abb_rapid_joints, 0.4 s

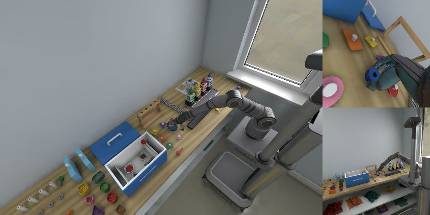R joints -37 50 2 81 -41 16 51, 532 345 16, 1 0 -100, 92 38 1, 37, tips 13 14 104, 20 64 106, 6 64 105. Torso joints 582. Base. Camera 30 867 1059, 52 -44 -74, -70 -71 -6
MoveAbsJ [-36.6,50.4,1.5,81.2,-40.6,15.6,50.9], vmax, fine, tool0;
g_MoveTo 37.0;
Set_thumb [12.7,14.3,104.4];
Set_index [19.9,64.1,105.7];
Set_middle [5.7,63.8,105.4];
Set_torso [582.0];
Set_base [0.0,0.0,0.0];

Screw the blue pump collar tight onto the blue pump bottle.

g_MoveTo 18.3;
Set_thumb [13.6,20.9,103.6];
Set_index [20.1,57.7,104.9];
Set_middle [5.7,59.0,104.7];
Set_base [0.1,-0.1,0.0];
